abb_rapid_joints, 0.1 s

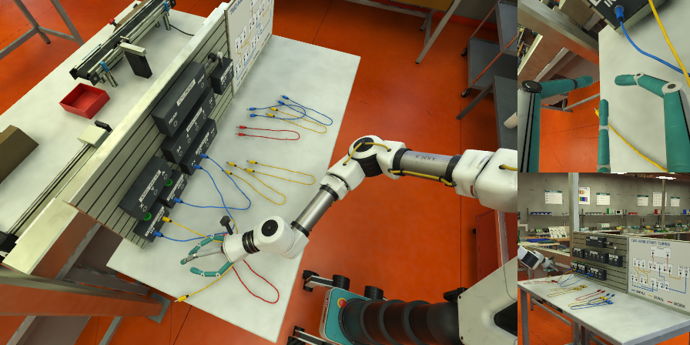R joints 47 29 -83 95 -6 -40 -114, 700 58 90, 77 42 -49, -38 -32 -87, 37, tips 0 -24 199, 22 13 199, -21 12 200. Torso joints 476. Base. Camera 471 135 899, 14 -47 -87, -95 -32 2
MoveAbsJ [47.0,29.3,-83.0,94.6,-6.4,-40.1,-114.2], vmax, fine, tool0;
g_MoveTo 36.8;
Set_thumb [0.0,-24.5,199.5];
Set_index [21.7,12.7,199.3];
Set_middle [-21.5,12.4,199.8];
Set_torso [475.7];
Set_base [0.0,0.0,0.0];

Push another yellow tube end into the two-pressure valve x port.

MoveAbsJ [59.8,29.8,-94.8,95.8,17.9,-33.7,-127.0], vmax, fine, tool0;
g_MoveTo 36.6;
Set_thumb [0.0,-24.6,199.4];
Set_index [21.7,12.5,199.5];
Set_middle [-21.8,13.0,199.8];
